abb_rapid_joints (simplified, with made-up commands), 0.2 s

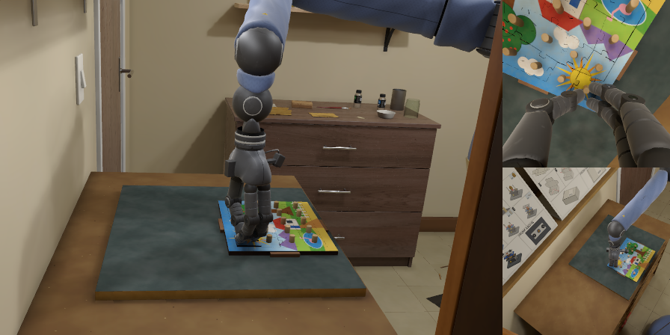R joints 100 22 -111 109 -70 4 59, 684 -15 55, -1 1 -100, -45 90 1, 4, tips 0 -14 177, 15 13 179, -15 11 178. Torso joints 727. Base. Camera 784 990 510, -10 -95 -30, -99 8 7
MoveAbsJ [100.3,21.8,-111.2,108.8,-70.4,3.7,59.4], v10, fine, tool0;
g_MoveTo 3.6;
Set_thumb [0.0,-13.9,176.7];
Set_index [15.2,13.4,178.8];
Set_middle [-15.2,11.0,178.0];
Set_torso [727.0];
Set_base [0.0,0.0,0.0];

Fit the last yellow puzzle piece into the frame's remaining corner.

MoveAbsJ [100.0,21.8,-111.2,108.8,-70.3,3.4,59.4], v20, fine, tool0;
g_MoveTo 0.4;
Set_thumb [0.0,-12.0,176.1];
Set_index [15.2,10.7,178.0];
Set_middle [-15.2,11.0,177.3];
